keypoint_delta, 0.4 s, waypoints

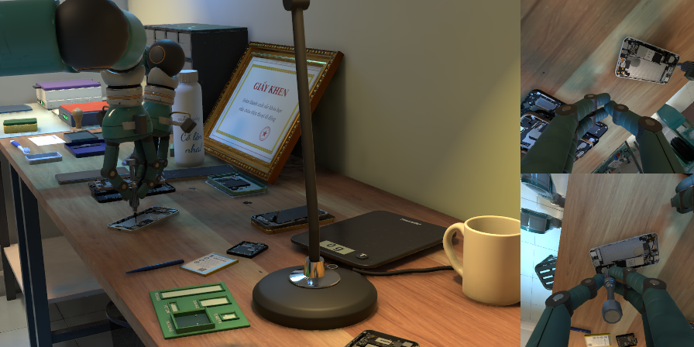R -227 323 1178, 0 100 -1, 68 0 73, 4, tips 0 -11 145, 12 10 146, -12 11 145. L -229 342 1321, -20 95 -23, -34 -29 -89, 0, tips 0 4 145, 12 -4 146, -12 -5 146. Base. Camera 391, -1 25 97, 100 2 0

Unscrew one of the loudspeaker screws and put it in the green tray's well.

R500504500504500503497500497t500519491i500483492m500482491 L500500500t500498499i500502499m500501500 B500500500
